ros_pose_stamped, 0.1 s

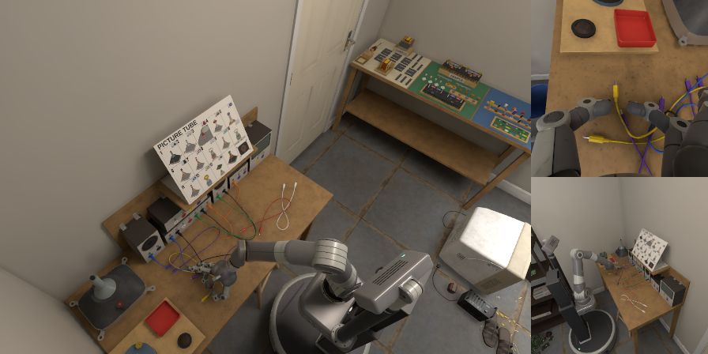R 486 378 52, 19 62 -76, 98 -17 11, 21, tips 0 -23 158, 30 124 157, 0 21 160, -30 125 157. Camera 117 593 1460, 33 -49 -81, -77 -63 7
pose: {position: {x: 0.4856, y: 0.3784, z: 0.0517}, orientation: {x: -0.704, y: -0.618, z: -0.297, w: 0.181}}
gripper: {position: 0.0211}
thumb: {thumb_x: 0.0000, thumb_y: -0.0235, thumb_z: 0.1576}
index: {index_x: 0.0303, index_y: 0.1243, index_z: 0.1567}
middle: {middle_x: 0.0000, middle_y: 0.0210, middle_z: 0.1602}
ring: {ring_x: -0.0303, ring_y: 0.1247, ring_z: 0.1567}

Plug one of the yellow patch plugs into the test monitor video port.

pose: {position: {x: 0.4889, y: 0.3973, z: 0.0326}, orientation: {x: -0.720, y: -0.600, z: -0.302, w: 0.173}}
gripper: {position: 0.0210}
thumb: {thumb_x: 0.0000, thumb_y: -0.0237, thumb_z: 0.1582}
index: {index_x: 0.0303, index_y: 0.1244, index_z: 0.1566}
middle: {middle_x: 0.0000, middle_y: 0.0213, middle_z: 0.1604}
ring: {ring_x: -0.0303, ring_y: 0.1256, ring_z: 0.1559}
